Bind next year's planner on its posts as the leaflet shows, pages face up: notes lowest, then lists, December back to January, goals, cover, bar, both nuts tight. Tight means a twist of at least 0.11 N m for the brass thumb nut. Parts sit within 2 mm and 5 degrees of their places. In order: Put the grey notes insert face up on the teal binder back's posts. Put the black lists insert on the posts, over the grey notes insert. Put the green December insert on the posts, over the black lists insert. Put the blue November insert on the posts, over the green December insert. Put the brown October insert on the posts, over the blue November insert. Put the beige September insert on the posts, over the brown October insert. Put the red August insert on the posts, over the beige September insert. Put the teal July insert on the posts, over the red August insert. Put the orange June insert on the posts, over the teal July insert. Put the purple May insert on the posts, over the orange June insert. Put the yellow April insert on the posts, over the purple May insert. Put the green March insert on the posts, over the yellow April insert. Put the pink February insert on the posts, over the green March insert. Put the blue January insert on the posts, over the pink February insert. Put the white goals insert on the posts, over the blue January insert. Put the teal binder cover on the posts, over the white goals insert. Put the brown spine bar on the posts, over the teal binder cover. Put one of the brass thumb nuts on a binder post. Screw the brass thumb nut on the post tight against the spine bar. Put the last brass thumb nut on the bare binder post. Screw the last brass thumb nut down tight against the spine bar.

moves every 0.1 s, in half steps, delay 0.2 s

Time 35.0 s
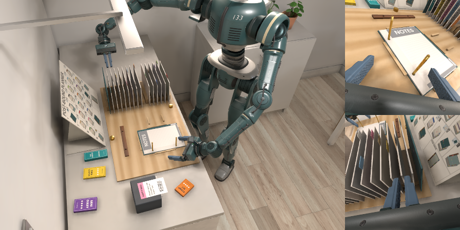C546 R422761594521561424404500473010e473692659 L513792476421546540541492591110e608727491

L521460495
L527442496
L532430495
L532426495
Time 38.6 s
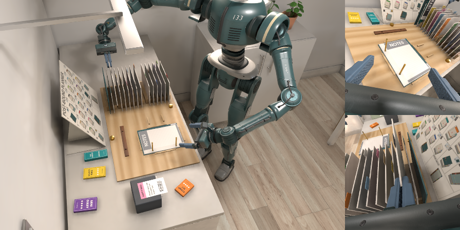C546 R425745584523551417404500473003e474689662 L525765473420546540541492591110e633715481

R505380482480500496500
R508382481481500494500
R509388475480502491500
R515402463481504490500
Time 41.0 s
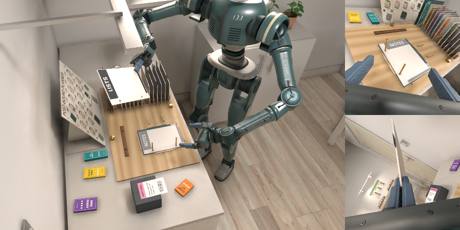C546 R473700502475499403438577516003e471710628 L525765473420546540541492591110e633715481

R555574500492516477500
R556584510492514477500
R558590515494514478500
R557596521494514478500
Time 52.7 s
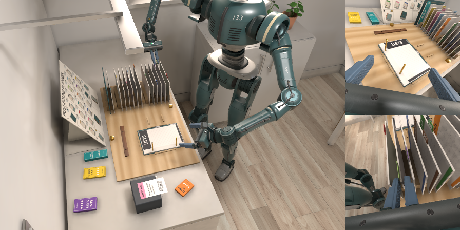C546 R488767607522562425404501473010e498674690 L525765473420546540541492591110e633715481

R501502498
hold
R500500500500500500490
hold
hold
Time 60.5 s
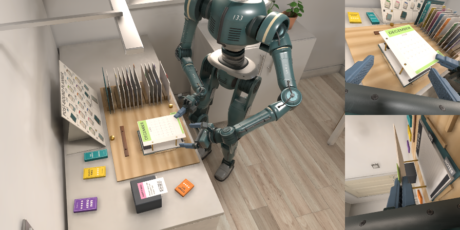C546 R515777511435505424496599510003e528755622 L525765473420546540541492591110e633715481

R501502498500500500500
hold
hold
R500502500505500503500
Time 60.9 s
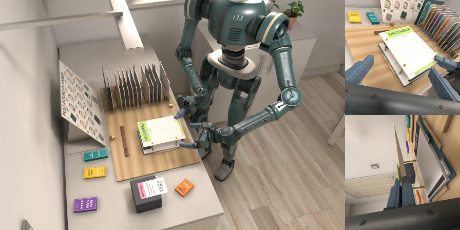C546 R515779511435506424497599511003e528755622 L525765473420546540541492591110e633715481

R501504498510500503500
R501506498510500503500
R501508498510500503500
R499508497512498504500
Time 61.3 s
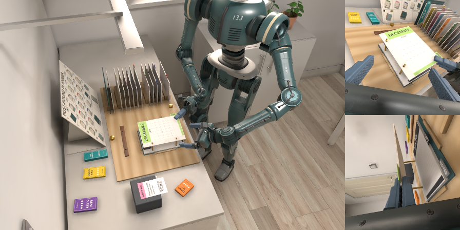C546 R515779511435509425496599515003e529756622 L525765473420546540541492591110e633715481

R499508497512500504540
R501504498506500501540
R501502498502500501540
R500500500500500500540
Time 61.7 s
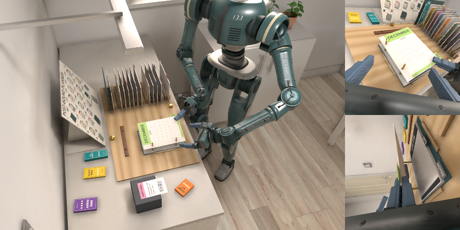C546 R515781510434513426493597523009e530756621 L525765473420546540541492591110e633715481

R500500500500500500540
R500500500500500500540
R500500500500500500540
R500500500500500500538
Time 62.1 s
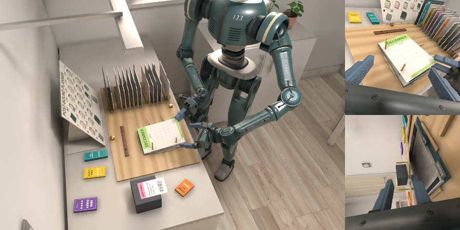C546 R515781510434513426494597523049e530756621 L525765473420546540541492591110e633715481

hold
hold
hold
hold
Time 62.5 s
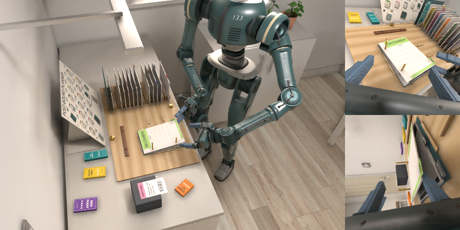C546 R515781510434513426494597523081e530756621 L525765473420546540541492591110e633715481

hold
hold
R500498500e484498496
Re472494489
Re468492487
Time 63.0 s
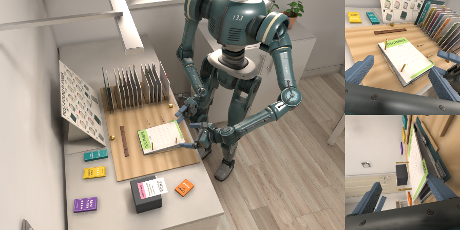C546 R515781510434513426494597523087e529756621 L525765473420546540541492591110e633715481

R503500506e476494494
R518496521e490498510
R533492536
R546490550
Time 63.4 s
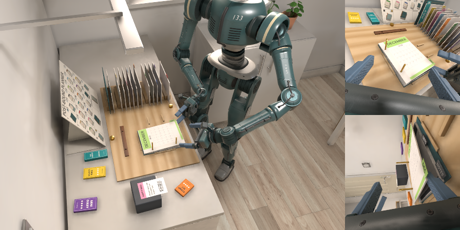C546 R516781511434513426494597523087e524754620 L525765473420546540541492591110e633715481

R543486546497498501500e500502534
R523478521497494501500e483496518
R502460492498486504500
R492434473497476505500
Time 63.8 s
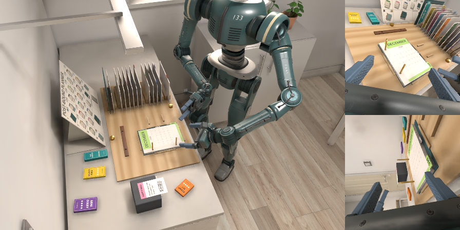C546 R524778520435513425493597522087e524755627 L525765473420546540541492591110e633715481

R491412466494468506460
R490400460494464506460
R491396459494462506460e419464495
R492396459494460506460e415458488
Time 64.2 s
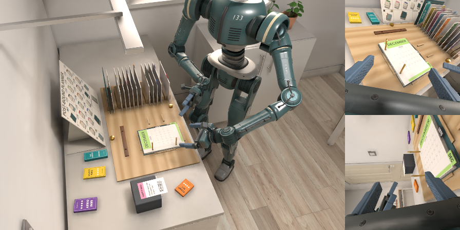C546 R523763515450509414486597518082e512751628 L525765473420546540541492591110e633715481

R493396462494460506460e417450485
R492396464494462506460e419444481
R490400467493462508460e420434480
R487410473495464509468e423428483
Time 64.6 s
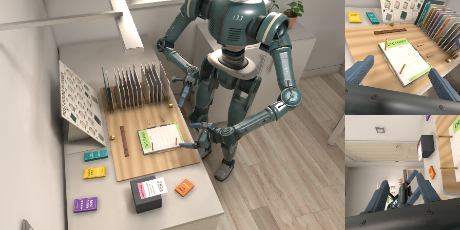C546 R521741506476504403478597509046e494740625 L525765473420546540541492591110e633715481

R484418483497466510500e427422492
R481428492499468511500
R478440504500468513500
R473454513501470514500
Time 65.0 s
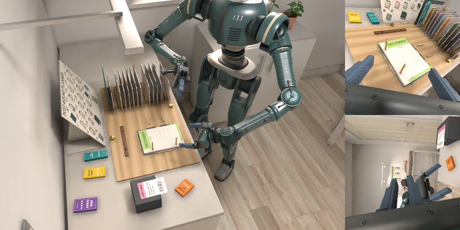C546 R518723502501500400470595500010e479725623 L525765473420546540541492591110e633715481

R467466523504474518500
R463478535505476521500
R460490544504478522500
R454504555505482525500
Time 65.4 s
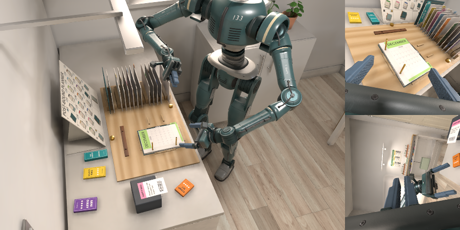C546 R512714505521503402460591494009e470708629 L525765473420546540541492591110e633715481

R450514564506484526500
R445526573507484529500
R441536580508486532500
R441542584510488533500
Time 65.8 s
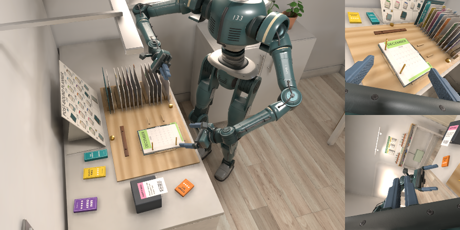C546 R503715517533512406445583491009e469697644 L525765473420546540541492591110e633715481

R440544586510488533500
R439546588510488533500
R438546589510488533500
R438544589508488532500
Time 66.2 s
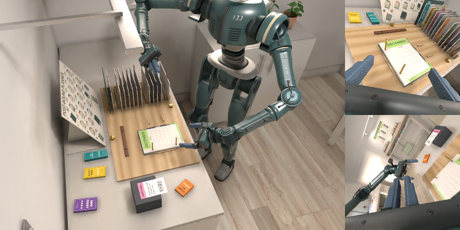C546 R490724535537526411427568490009e473691659 L525765473420546540541492591110e633715481

R436544588508488532500
R437544587509490534500
R437544587509490534500
R436544588510488533500
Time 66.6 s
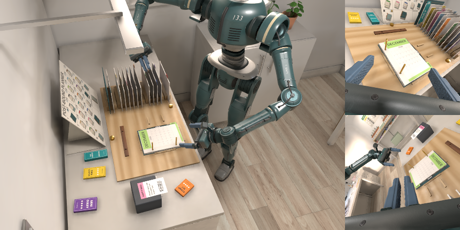C546 R476733554536540416414550487009e478686670 L525765473420546540541492591110e633715481

R436544588510488533500
R436544588510488533500
R436544588508488532500
R435544590508490532500
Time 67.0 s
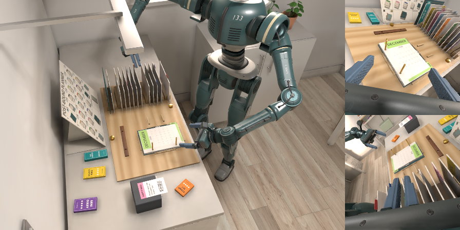C546 R463742572531553421406528482009e482682675 L525765473420546540541492591110e633715481

R437544587508490532500
R440546581505490528500
R451550569500492521500
R471552550494496511500
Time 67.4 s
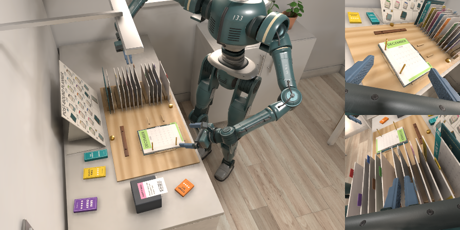C546 R450751591524563426403507475009e484680678 L525765473420546540541492591110e633715481

R487544529492498502500
R496526512494500499500
hold
hold
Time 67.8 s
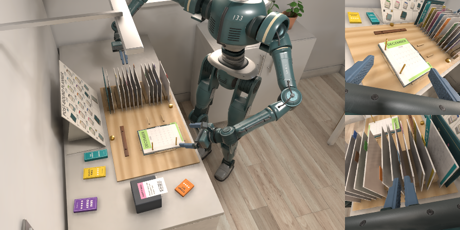C546 R444761600522562424404500473009e482683676 L525765473420546540541492591110e633715481

hold
R501504494
R503510486
R506518476
